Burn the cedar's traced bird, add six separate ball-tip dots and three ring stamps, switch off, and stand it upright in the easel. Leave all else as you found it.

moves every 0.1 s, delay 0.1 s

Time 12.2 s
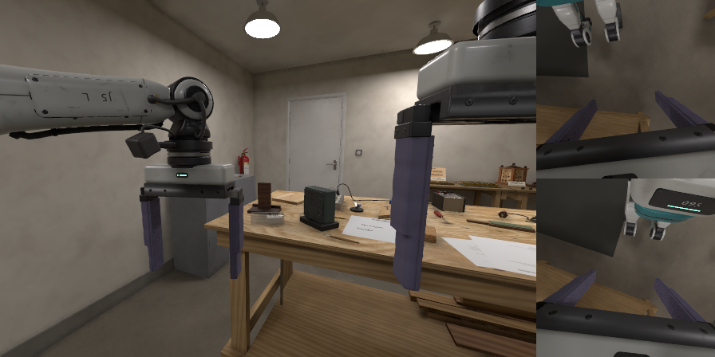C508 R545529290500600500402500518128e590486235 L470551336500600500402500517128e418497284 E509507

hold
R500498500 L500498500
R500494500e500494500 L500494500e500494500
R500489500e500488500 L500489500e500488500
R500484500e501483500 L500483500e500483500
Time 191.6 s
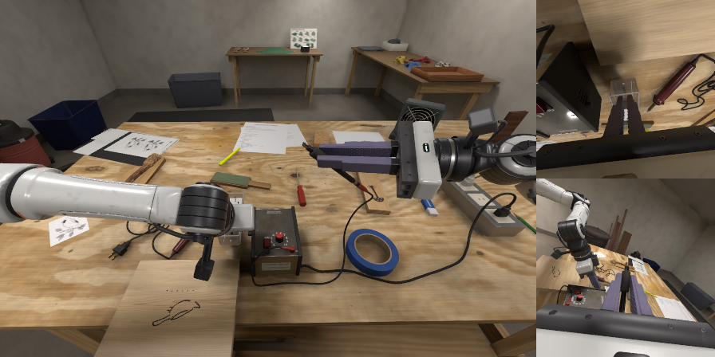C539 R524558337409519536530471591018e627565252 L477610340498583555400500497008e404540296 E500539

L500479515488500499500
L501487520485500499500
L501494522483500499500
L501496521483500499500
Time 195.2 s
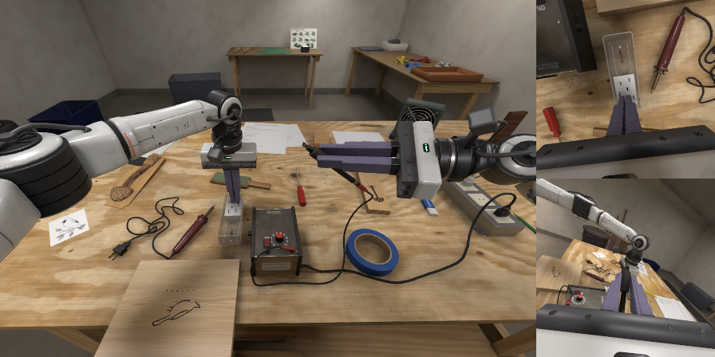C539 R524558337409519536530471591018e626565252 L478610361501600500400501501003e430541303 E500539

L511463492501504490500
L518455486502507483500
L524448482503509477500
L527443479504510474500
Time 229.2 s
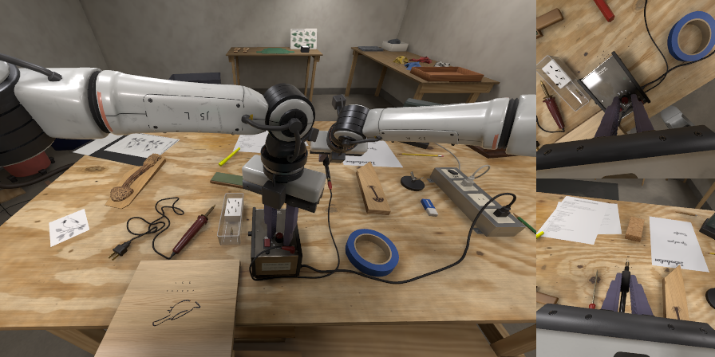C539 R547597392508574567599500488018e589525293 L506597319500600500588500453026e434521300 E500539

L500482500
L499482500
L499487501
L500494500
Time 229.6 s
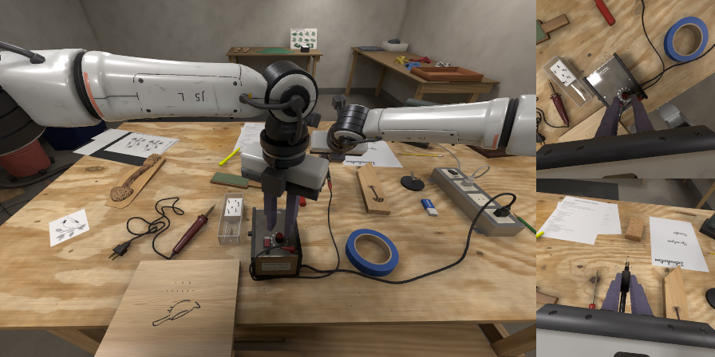C539 R547597392508574567599500488018e589525293 L506589319500600500588500453026e433517299 E500539

hold
hold
hold
L492499510502496500540
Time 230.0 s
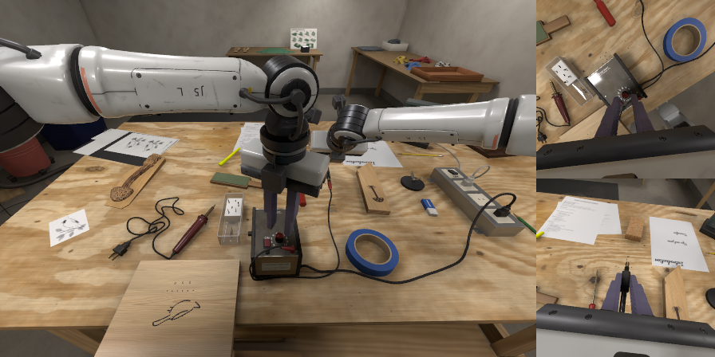C539 R547597392508574567599500488018e589525293 L506589319500600500588500453026e433517299 E500539

L483498522505492500540
L474497531507488499540
L469497537509486499540
L466496541510485499525
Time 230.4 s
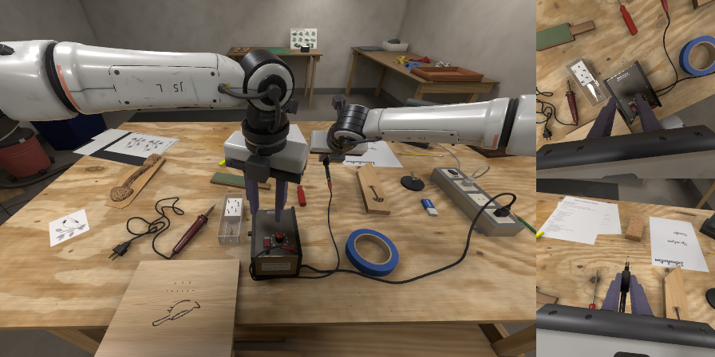C539 R547597392508574567599500488018e589525293 L496588332501600510595502469064e426516298 E500539

L466495543510484498500e478495493
L467495541510485498500
L469495538510486498500
L475496531508489497500
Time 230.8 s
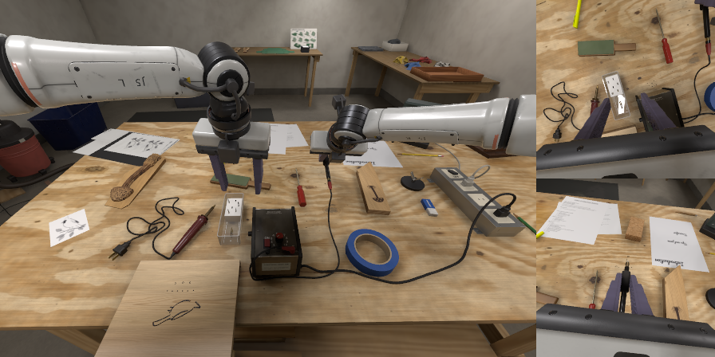C539 R547597392508574567599500488018e589525293 L482586350500597524600502492068e417515296 E500539

L482498522506492498500
L490499512503495499500
hold
hold
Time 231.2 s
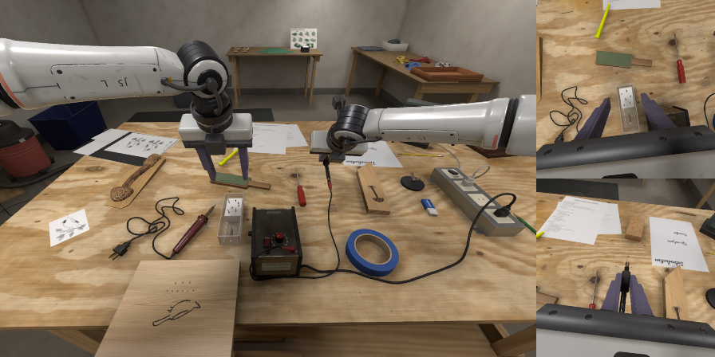C539 R547597392508574567599500488018e589525293 L477585356501596529600499500068e414516295 E500539

hold
hold
hold
L500513500
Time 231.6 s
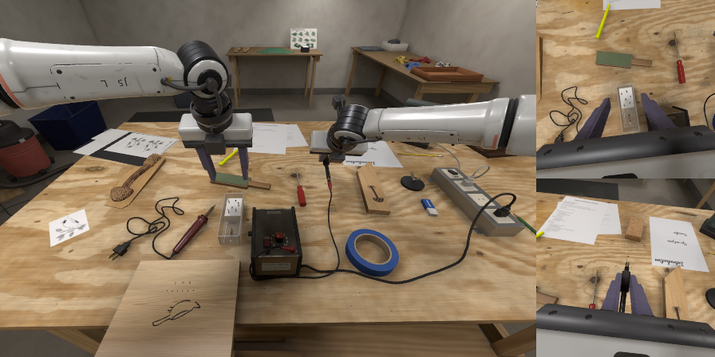C539 R547597392508574567599500488018e589525293 L477585356500596529600500500068e414516295 E500539

L499528500
L498540501
L499545501500499500500
L500544500
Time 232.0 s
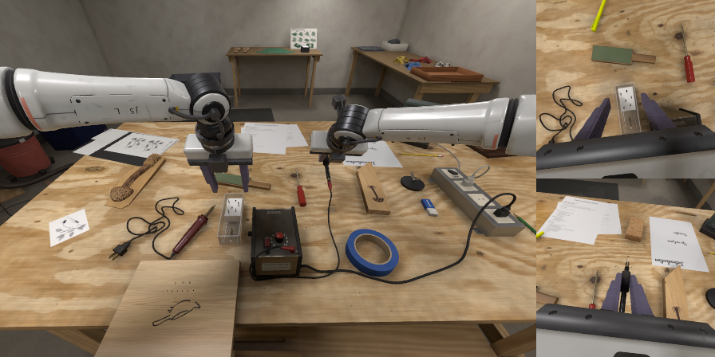C539 R547597392508574567599500488018e589525293 L477601356500596529600500501068e414523297 E500539

L500539499
L500529500
L500520500e503506502
L500509500
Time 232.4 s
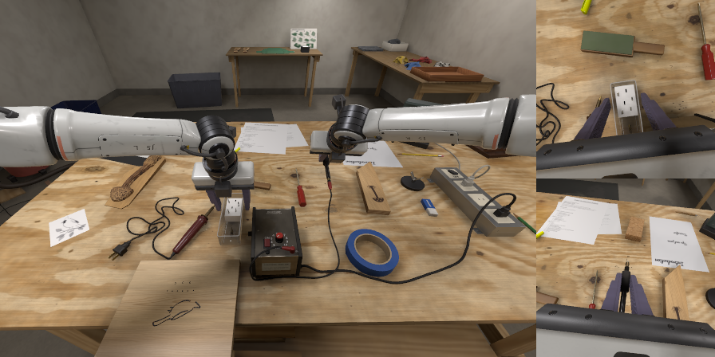C539 R547597392508574567599500488018e589525293 L477615356500596529600500501068e415529299 E500539

hold
L500500500
L500500500
L500500500500500500482
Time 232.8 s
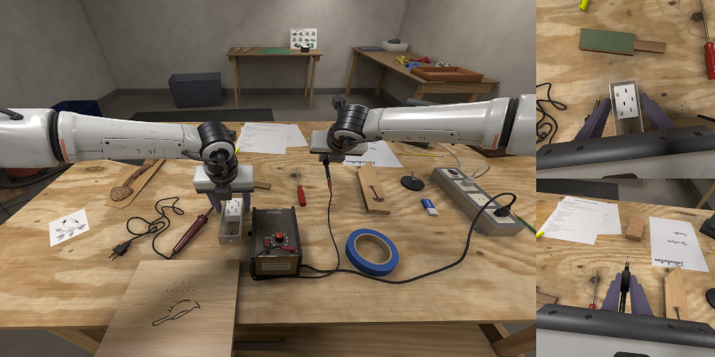C539 R547597392508574567599500488018e589525293 L477615356500596529600500501068e415529299 E500539

hold
hold
hold
hold
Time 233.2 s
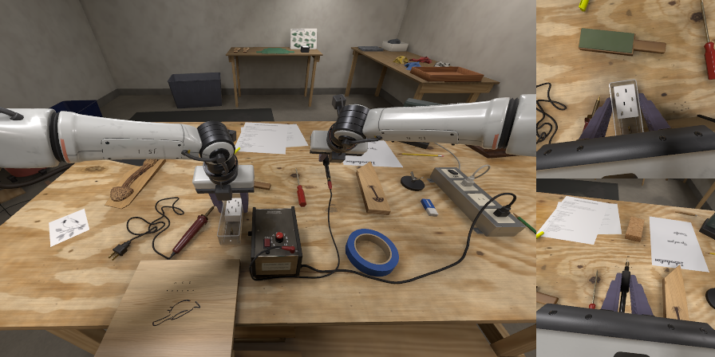C539 R547597392508574567599500488018e589525293 L477615356500596529600500501053e415529299 E500539

hold
hold
hold
L500485500
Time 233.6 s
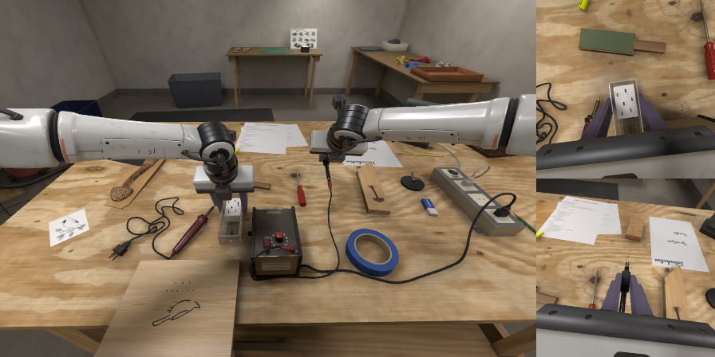C539 R547597392508574567599500488018e589525293 L476615356500596529600500501053e415529299 E500539

L499468500
L497457500500497500500
L492455500499493500500
L482461501497486499500
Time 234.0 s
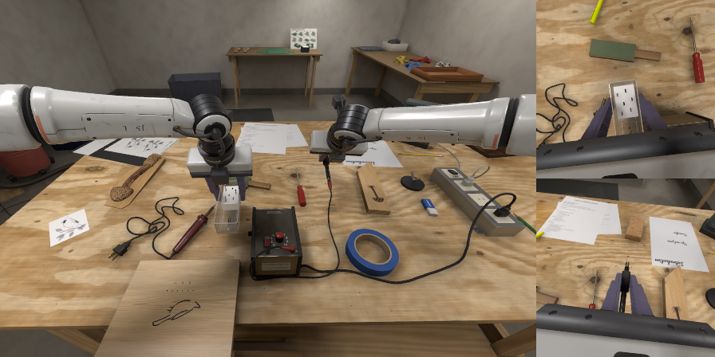C539 R547597392508574567599500488018e589525293 L475598356499596529600500506053e413521297 E500539

L473469502496478498500
L468475503496473499500
L465478503497471500500
L464480503498471500500
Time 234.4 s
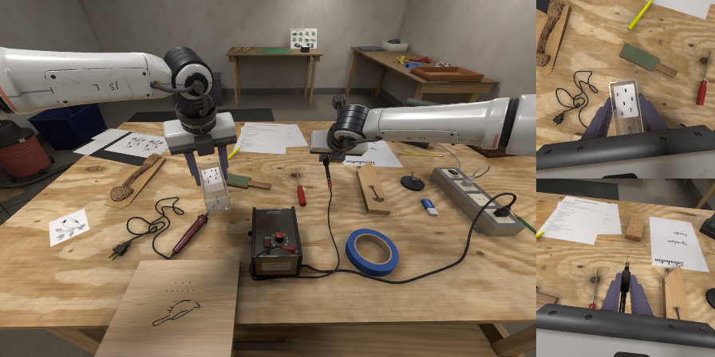C539 R547597392508574567599500488018e589525293 L461586358491597522590499543053e411516294 E500539

L464480503498471500500
L464480503498470501500
L464479503499470502500e503489497
L464479503500470503500e503489496
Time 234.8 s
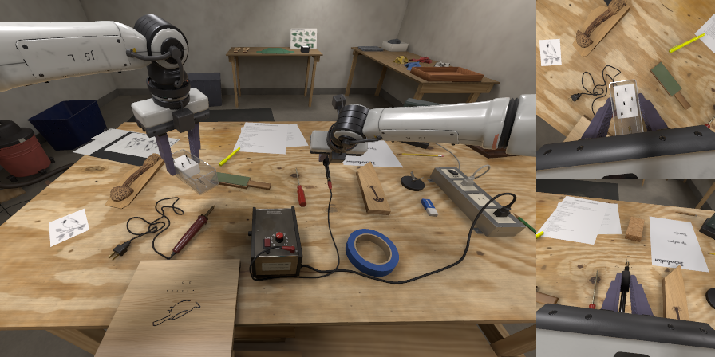C539 R547597392508574567599500488018e589525293 L443576360481597512558501582053e410513292 E500539

L465479503501471503500e504491498
R500500500 L466480503501472503500
L467481503502473504500
L473484502502478504500
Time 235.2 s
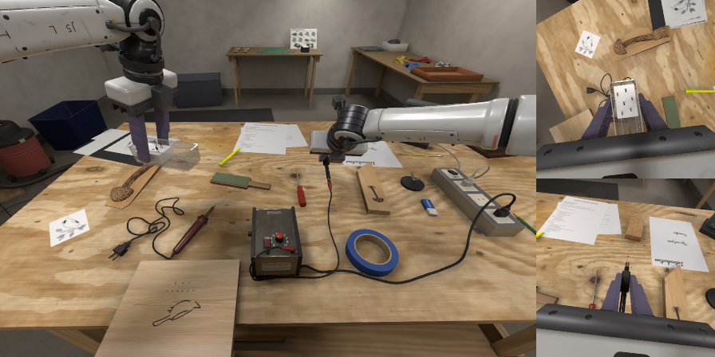C539 R547597392508574567599500488018e589525293 L430569361474596505523501597053e412510292 E500539

L480488501501484503500
L489493500501491502500
hold
L500500500
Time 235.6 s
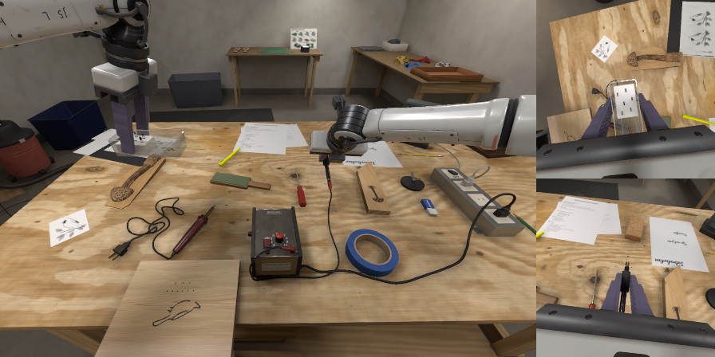C539 R547597392508574567599500488018e589525293 L425565361470595502507500600053e413509292 E500539

hold
hold
hold
hold
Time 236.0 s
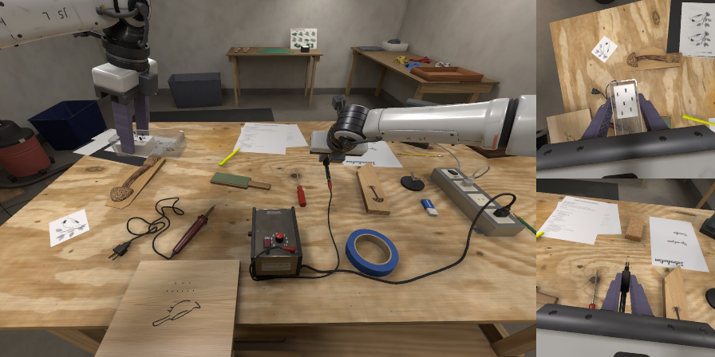C539 R547597392508574567599500488018e589525293 L425565361470595502508500600053e413509292 E500539

hold
hold
hold
hold
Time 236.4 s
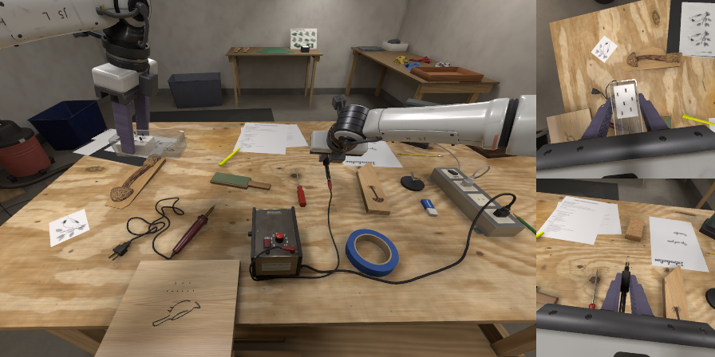C539 R547597392508574567599500488018e589525293 L425565361470595502508500600053e413509292 E500539

hold
hold
hold
hold
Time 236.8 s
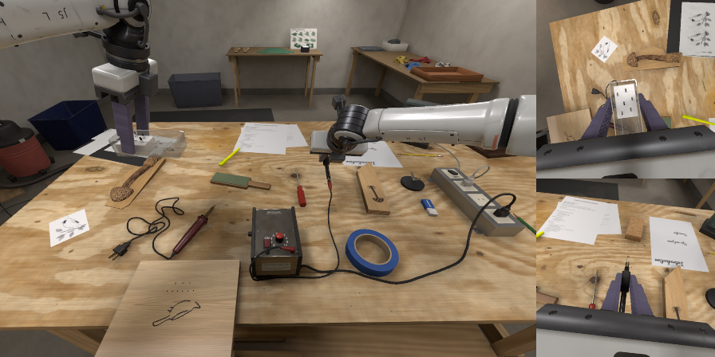C539 R547597392508574567599500488018e589525293 L425565361470595502508500600053e413509292 E500539

hold
hold
hold
hold
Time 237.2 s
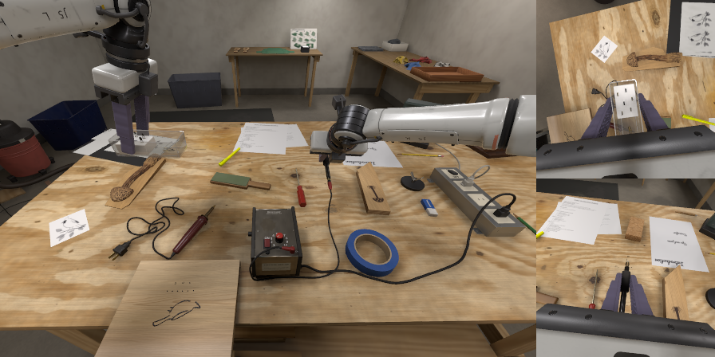C539 R547597392508574567599500488018e589525293 L425565361470595502508500600053e413509292 E500539

hold
hold
hold
hold
